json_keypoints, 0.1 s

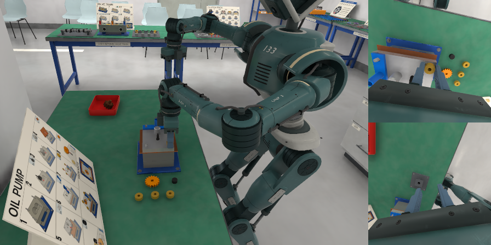R 396 -279 223, 0 0 -100, -87 -49 0, 40. L 448 111 111, 0 0 -100, 6 100 0, 25. Base. Camera 526 830 638, -15 -84 -52, -99 14 4
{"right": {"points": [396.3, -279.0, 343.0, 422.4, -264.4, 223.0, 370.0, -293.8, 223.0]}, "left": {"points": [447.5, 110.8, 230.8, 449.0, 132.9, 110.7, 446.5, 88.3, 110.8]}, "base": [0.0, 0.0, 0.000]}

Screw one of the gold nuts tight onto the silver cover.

{"right": {"points": [396.6, -279.0, 342.7, 422.7, -264.4, 222.7, 370.3, -293.7, 222.7]}, "left": {"points": [447.4, 110.9, 231.0, 452.8, 119.0, 111.0, 442.5, 101.9, 111.0]}, "base": [0.2, 0.0, 0.000]}
